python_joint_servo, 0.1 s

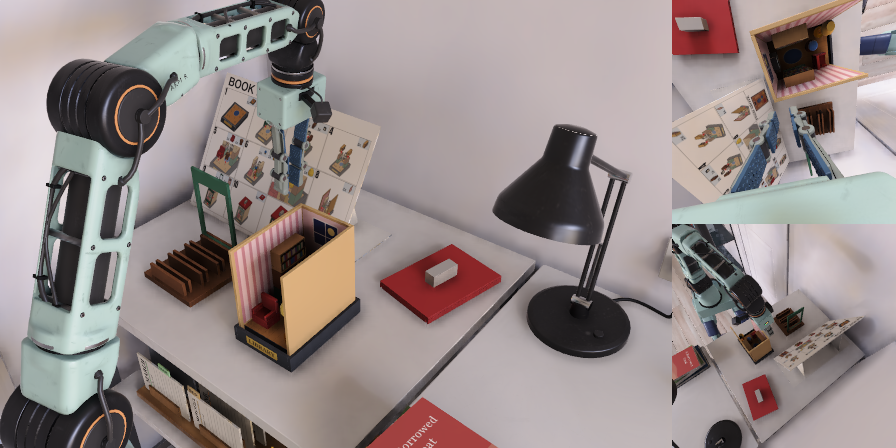R joints -26 21 -4 75 9 83 98, 495 239 242, -3 13 -99, -97 -23 0, 22. Torso joints 184. Base. Camera -19 -599 817, 48 67 -57, 80 -60 -3
arm.servo_j([-0.454, 0.372, -0.067, 1.306, 0.154, 1.441, 1.713])
arm.gripper.move(0.022)
torso.move(0.184)
base.move(0.000, 0.000, 0.000)

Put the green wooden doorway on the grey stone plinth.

arm.servo_j([-0.559, 0.392, -0.051, 1.259, 0.107, 1.461, 1.851])
